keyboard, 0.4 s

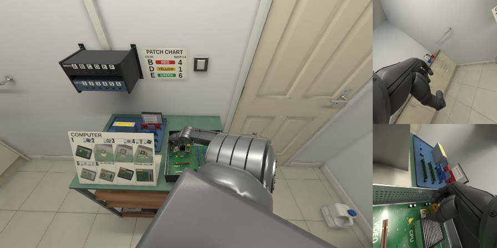R -74 694 488, -2 100 0, -75 -1 66, 23, tips 12 21 105, 20 56 105, 6 56 106, -8 33 50, -18 33 45. L -564 395 -104, -40 91 14, 71 40 -58, 28, tips 13 -11 91, 13 -67 92, 5 -36 62, -8 -34 55, -18 -33 50. Base. Head -60 46. Camera 773, 0 72 70, 100 0 0

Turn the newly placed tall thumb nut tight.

R> d2 w3 q25 x1 thumb 0 1 0 ring 0 0 2 L> w1
